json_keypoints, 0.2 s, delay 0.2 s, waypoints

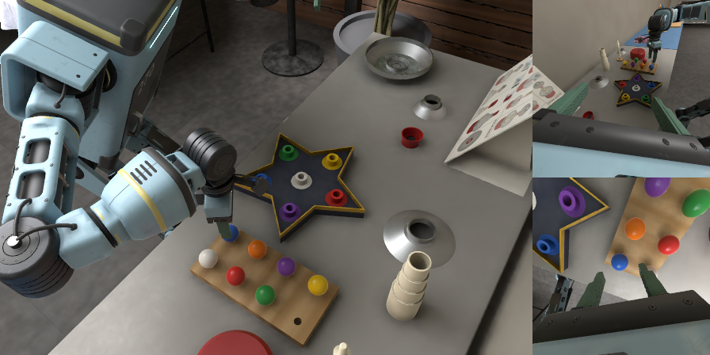R 365 -326 115, -2 4 -100, 22 -97 -5, 60. L 541 197 329, 8 -93 -35, -95 4 -32, 110. Base. Camera 603 -795 838, -19 62 -76, 98 20 -8
{"right": {"points": [367.7, -330.6, 234.9, 356.4, -286.8, 116.8, 374.0, -364.4, 113.2]}, "left": {"points": [531.4, 309.1, 370.5, 479.4, 199.3, 308.4, 602.7, 194.7, 349.5]}, "base": [0.0, 0.0, 0.000]}

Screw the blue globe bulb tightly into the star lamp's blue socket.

{"right": {"points": [370.1, -333.7, 234.7, 358.0, -295.3, 114.8, 379.4, -372.0, 114.6]}, "left": {"points": [531.3, 309.1, 370.6, 479.3, 199.3, 308.5, 602.6, 194.6, 349.5]}, "base": [-0.8, -0.2, 0.000]}
